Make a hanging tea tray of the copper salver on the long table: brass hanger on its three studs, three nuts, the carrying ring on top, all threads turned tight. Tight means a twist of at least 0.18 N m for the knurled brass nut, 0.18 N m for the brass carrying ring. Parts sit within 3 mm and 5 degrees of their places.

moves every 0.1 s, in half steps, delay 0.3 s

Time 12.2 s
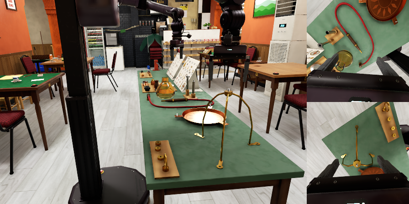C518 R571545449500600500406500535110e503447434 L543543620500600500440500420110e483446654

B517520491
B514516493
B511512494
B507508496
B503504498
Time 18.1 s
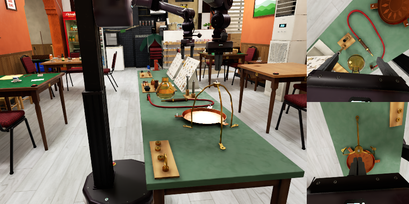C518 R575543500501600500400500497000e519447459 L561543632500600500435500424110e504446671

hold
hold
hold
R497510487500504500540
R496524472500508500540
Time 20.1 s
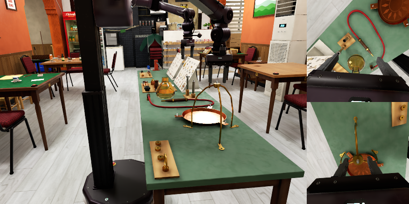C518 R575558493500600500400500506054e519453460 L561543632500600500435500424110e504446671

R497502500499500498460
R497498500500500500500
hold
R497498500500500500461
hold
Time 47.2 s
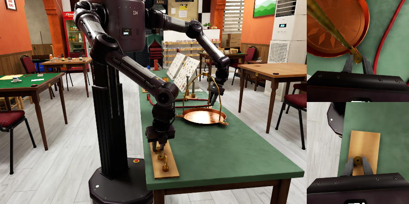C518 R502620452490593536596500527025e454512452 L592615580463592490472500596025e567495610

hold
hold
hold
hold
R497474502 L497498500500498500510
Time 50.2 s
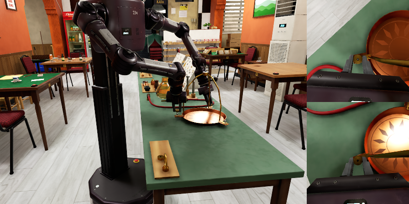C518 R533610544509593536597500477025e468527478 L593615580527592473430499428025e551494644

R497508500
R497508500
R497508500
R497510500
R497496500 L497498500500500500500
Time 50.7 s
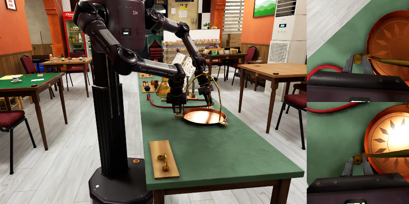C518 R534612544508593536597500477025e468527478 L593615580527592473430499428025e551494644

hold
R499494498
hold
hold
hold
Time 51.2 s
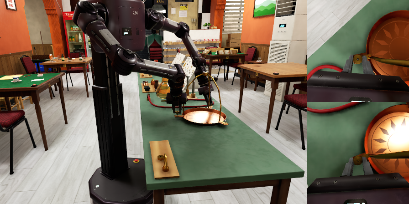C518 R534612544508593536597500477025e468528478 L593615580527592473430499428025e550494645

R497488500
R497480500
R497486500
hold
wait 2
R497502500500498500500
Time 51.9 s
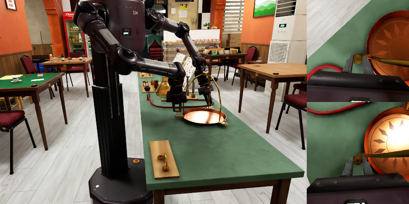C518 R534610544509593536597500477025e468527477 L593615580527592473430499428025e551494645

R494504499
R494506499
R497508500
R497510500
R497510500
R497510500
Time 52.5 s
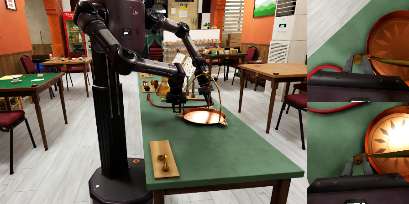C518 R533611544508593536598500478025e468527478 L593615580527592473430499428025e551494645

R496510498
R496508498
R496508498
hold
R497498500
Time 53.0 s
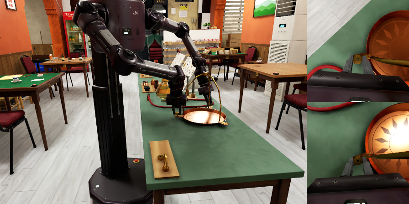C518 R533615544508593537598500478024e468528479 L593615580527592473430499428025e551494645

hold
hold
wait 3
R496498501500548500500 L497498500500548500500
R496498501500598500500 L496498498502596499500
R497498500501612502500 L496498498500610497500
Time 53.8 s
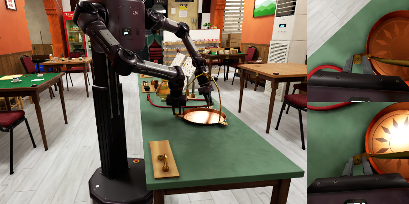C518 R533615544508593537598500478023e468528479 L593615580527592473430499428025e551494644

R497498500501612502500 L497498500500610497500
R498498501500614500500 L497498500500612497500
R497498500500606500510 L497500500499612496500e537520433
R497498500501564502509 L497500500499610496500
R497498500501510502500 L500500500500610497500
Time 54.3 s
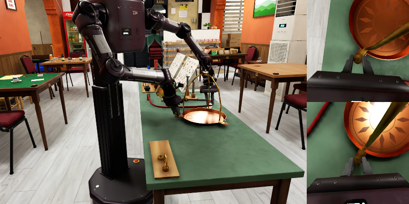C518 R533615543532593519553500415023e452539479 L592615580499592462400499500025e553495641

R500498500502454499500e518486478 L499500498500612497500
R500498500502410499500 L500500500499612496500
R497500500500392500500 L500500500499612496500
R497498502501388502500 L502498499499604496510
R495498504501388502500 L502498499498560497507
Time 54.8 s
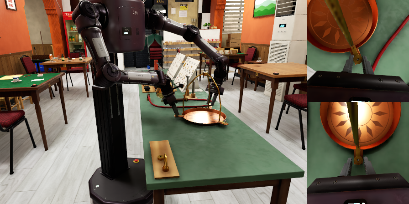C518 R533615544537593508522500402032e449542483 L591615580466592481453500588025e563500617

R496496501500396500468 L499498498499508498500
R496496501500440500500 L497498500499452498500
R497496500500492500500e514488502 L497500500499408498500
R496500498500548500500 L494500502500390500500
R497498500500592500500 L494496499500388500500e473498602
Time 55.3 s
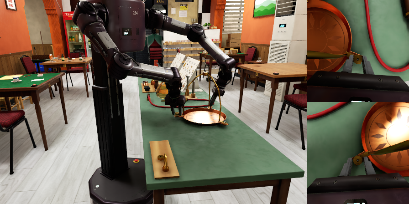C518 R533615544512593535595500469032e465530479 L592615580462592506518500598025e567499601

R499498498500608500500 L497496500500388500500
R499498498500610500500 L499498498500388500500
R499498498500612500500 L502498499500386500500
R499498498502604499510 L502498499497386500500
R497498500502562499507 L500498500497388500500
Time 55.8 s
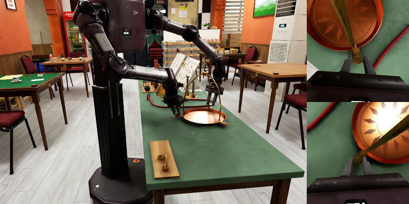C518 R533615544527593525569500427025e456536478 L592615580474593473428500569032e560499627

R497498500501510502500e505502506 L500498500500388500500e482482529
R497498500501454502500 L500498497500388500500
R499500498500410500500 L500498497498396501468
R497500500500392500500e549460465 L497498500498438501500
R497498502501390502500 L497498500499492498500
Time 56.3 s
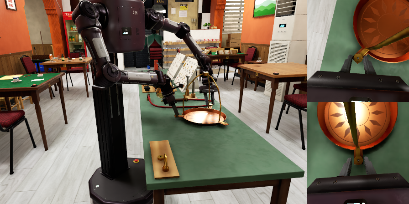C518 R533615544537593503509500400035e448543485 L592615580512593464405500468032e551494644

R497498502501390502500 L496500501500550500500
R497498502501398502468 L496500501502592499500
R497496500503440500500 L494500502500608497500
R496496501502492499500 L495500504500612497500
R497496500500548500500 L495500504500612497500e532522450
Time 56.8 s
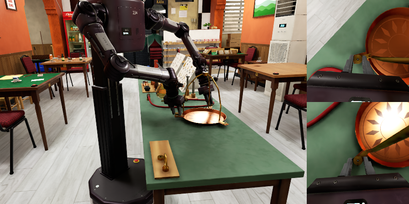C518 R533615544518593532587500451032e461532478 L593615579522592469420499440024e550494645

R499496498500592500500 L497502502502612496500
R500496500500610500500e435544505 L497502502502612496500
R500496500500610500500 L497502502500612497500
R500496500500612500500 L498502501499612496500
R499496498500606500510 L498502501499612496500
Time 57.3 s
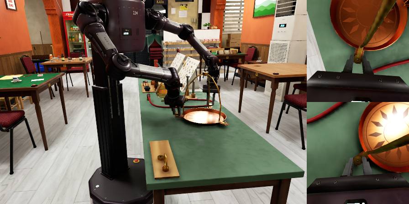C518 R533615544524593528576500435023e456536478 L592615580480592467414500551023e559499630

R497496500500562500509 L498502501499612496500
R497496500500510500500 L500500500499604496510
R499496498500454500500e516484478 L502500499500562497509
R498496501500410500500 L500500497499510498500
R496500501500392500500 L499500498499452498500
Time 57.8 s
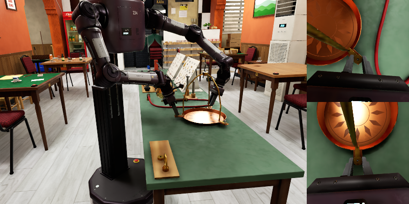C518 R533615544537593502507500400023e448543485 L591615580462592500503501600023e566500603

R495500504501388502500 L498500497499408498500e492502572
R495498504501388502500 L498500501500390500500
R496496501500398500468 L498498501498388501500
R496496498500440500500 L497496500500388500500
R496496498500492500500 L499494498500386500500
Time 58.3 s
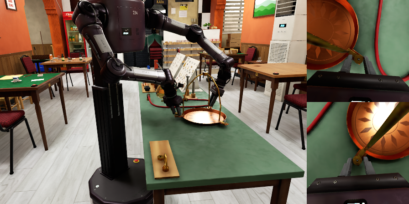C518 R534615544525593528575500434032e457535478 L592615580463593493484501599032e565500609

R497496500500550500500 L499494496498386501500
R497496500500592500500e443538491 L499494498498388501500
R499496498500608500500 L499496498500388500500
R499498498502610499500 L499496498500388500500e484482528
R499498498502612499500 L500498500499388498500
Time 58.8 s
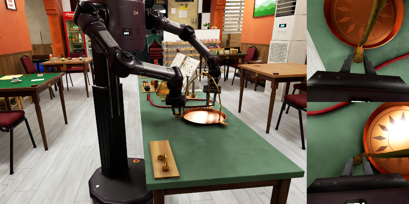C518 R533615544518593532588500452025e459534478 L592615580491592463402499522032e553497640

R499498498501604502510 L501498502497396500468
R497498500501562502508 L497500500498440501500
R497498500501512502500 L499498498500492500500
R497498500501454502500e516486478 L496500498500548500500
R498498501502410499500 L496498498500592500500
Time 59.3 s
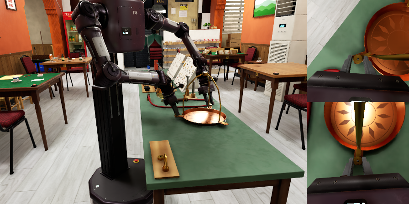C518 R534615544537593505514499401023e449543484 L592615580525592471426499433032e550494645

R497500500500392500500 L497498500502610499500
R496500501501388502500 L496498501500614497500
R496498501501390502500 L496500501500612497500e530520451
R494498499501398502468 L496500501500612497500
R494496499501440502500 L498500501500612497500
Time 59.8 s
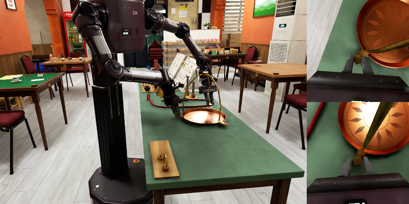C518 R534615544530593522559499419032e454538479 L592615579508592463402499478023e551495643

R497496500500492500500 L498500501499612496500
R497498500500548500500 L498500501499612496500
R497498500500590500500 L498500501499612496500
R499498498500608500500e437542503 L497500500499612496500e526498386
R499498498500612500500 L500498500498606497500
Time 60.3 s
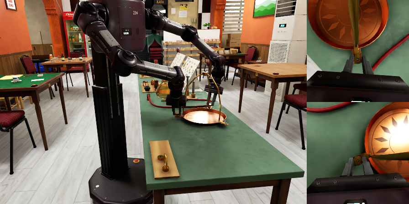C518 R533615544510593536596501473025e467529479 L591615580471592475435500576023e561500625

R499498498500612500500 L502498499499564498500
R497498500501604502500 L502498499499522498500
R497498500501564502500
R497498500500522500500
hold
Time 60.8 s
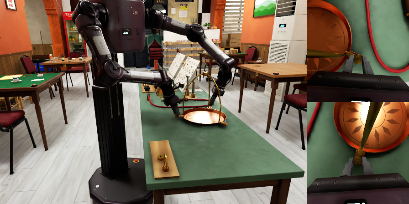C518 R534615544536593512532500405024e450541482 L592615580463593507520500598023e566500600

hold
L497498500500500500500
hold
hold
hold
R497498500500498500510 L497498500500498500510
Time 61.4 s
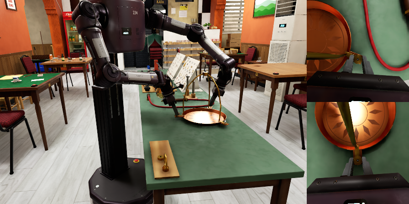C518 R533615544537593502504500400023e448543486 L592615580463593508522501598023e566500600

R499498498500488500509 L497498500499486498509
R500498500500448500500 L497498500499448498500
R498498501500410500500 L497500500500408500500
R497498502500392500500e549460465 L496500501500392503500
R497498502501388502500 L497498500498388501500
R494498502501388502500 L499496498498388501500
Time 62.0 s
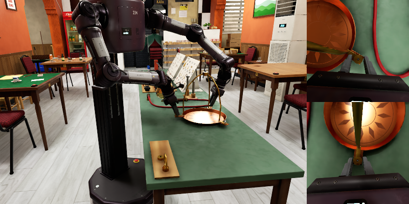C518 R534615544535593512531500405033e449542484 L592615580463593497494501600033e566500604

R493498501503398500467 L500494500498388501500
R496496498502440499500 L499496498500388500500
R494496499500492500500 L499496498500388500500
R497498500500548500500 L496496498498388501500e474476545
R497498500500590500500 L496496498498388501500
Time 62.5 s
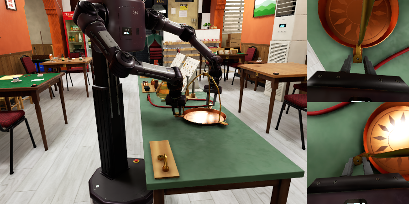C518 R533615544509593537597500475025e466529479 L592615580488593464405500532032e555498637

R497498500500608500500 L496496498500388500500
R499498498501612502500e445542520 L498498501500396500468
R499498498501612502500 L498500501497440500500
R499498498501606502510 L498500501497492500500
R497498500501564502509 L497500500500548500500
